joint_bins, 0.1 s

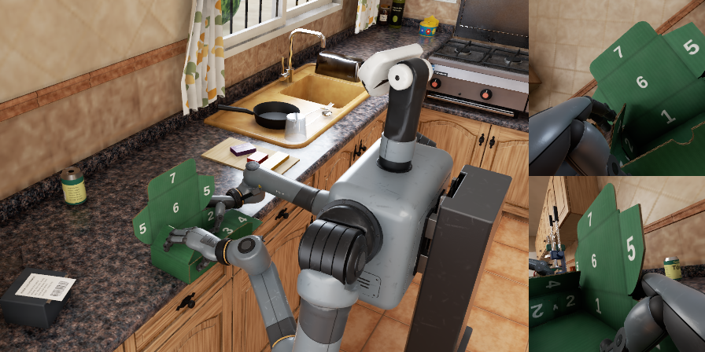R joints 23 14 6 69 92 -70 -36, 612 -113 927, -11 85 -52, 82 38 44, 51, tips 18 15 120, 27 83 125, 6 83 125, -16 83 121. L joints -5 14 -43 110 -57 -52 71, 525 56 977, 61 1 -80, -79 -9 -60, 82, tips 17 2 123, 28 -97 125, 6 -96 125, -17 -92 121. Torso joints 747. Base. Camera -201 928 1866, 43 -75 -50, -85 -52 4

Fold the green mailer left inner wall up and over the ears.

128 128 128 128 128 128 128 176 128 128 128 129 129 127 128 128 128 128 128 128 128 128 128 128 128 128 128 177 129 127 128 128 128 128 128 128 128 128 128 128 128 128 128 128
